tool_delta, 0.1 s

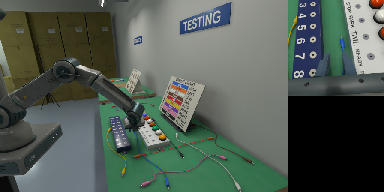R -92 450 837, -17 77 61, 96 0 26, 27. Base. Camera 514, -2 28 96, 100 6 0

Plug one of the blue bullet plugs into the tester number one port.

R501501503500500500500
